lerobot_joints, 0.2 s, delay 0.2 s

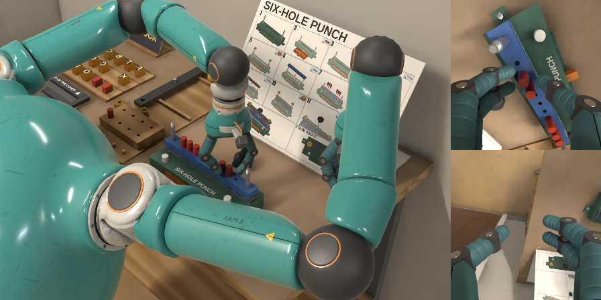R joints 153 112 -93 111 -66 112 109, 381 -413 213, 0 0 -100, -25 97 0, 40, tips 0 -29 146, 12 28 146, -12 28 146. L joints 133 22 -73 94 -77 92 -107, 372 -132 85, 0 0 -100, -88 48 0, 25, tips 0 22 146, 12 -21 147, -12 -20 147. Torso joints 348. Base. Camera -308 -796 909, 55 54 -64, 71 -71 1
{"right_j1.pos": 152.5, "right_j2.pos": 112.1, "right_j3.pos": -92.6, "right_j4.pos": 111.2, "right_j5.pos": -66.1, "right_j6.pos": 112.4, "right_j7.pos": 109.1, "right_grip.pos": 32, "right_thumb_x.pos": 0.0, "right_thumb_y.pos": -29.0, "right_thumb_z.pos": 145.6, "right_index_x.pos": 11.5, "right_index_y.pos": 28.2, "right_index_z.pos": 146.5, "right_middle_x.pos": -11.5, "right_middle_y.pos": 28.2, "right_middle_z.pos": 146.5, "left_j1.pos": 132.6, "left_j2.pos": 21.8, "left_j3.pos": -73.4, "left_j4.pos": 93.9, "left_j5.pos": -77.3, "left_j6.pos": 91.6, "left_j7.pos": -107.1, "left_grip.pos": 20, "left_thumb_x.pos": 0.0, "left_thumb_y.pos": 21.5, "left_thumb_z.pos": 145.8, "left_index_x.pos": 11.5, "left_index_y.pos": -20.6, "left_index_z.pos": 146.9, "left_middle_x.pos": -11.5, "left_middle_y.pos": -20.5, "left_middle_z.pos": 147.3, "t1.pos": 347.7, "forward.pos": 0.0, "left.pos": 0.0, "turn_left.pos": 0.0}

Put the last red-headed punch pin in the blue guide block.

{"right_j1.pos": 152.6, "right_j2.pos": 112.1, "right_j3.pos": -92.6, "right_j4.pos": 111.2, "right_j5.pos": -66.0, "right_j6.pos": 112.4, "right_j7.pos": 109.2, "right_grip.pos": 32, "right_thumb_x.pos": 0.0, "right_thumb_y.pos": -29.3, "right_thumb_z.pos": 145.7, "right_index_x.pos": 11.5, "right_index_y.pos": 28.4, "right_index_z.pos": 146.8, "right_middle_x.pos": -11.5, "right_middle_y.pos": 28.4, "right_middle_z.pos": 146.7, "left_j1.pos": 134.9, "left_j2.pos": 25.8, "left_j3.pos": -70.1, "left_j4.pos": 96.0, "left_j5.pos": -73.6, "left_j6.pos": 95.0, "left_j7.pos": -106.5, "left_grip.pos": 20, "left_thumb_x.pos": 0.0, "left_thumb_y.pos": 21.7, "left_thumb_z.pos": 145.8, "left_index_x.pos": 11.5, "left_index_y.pos": -21.3, "left_index_z.pos": 146.8, "left_middle_x.pos": -11.5, "left_middle_y.pos": -20.5, "left_middle_z.pos": 147.3, "t1.pos": 347.7, "forward.pos": 0.0, "left.pos": 0.0, "turn_left.pos": 0.0}
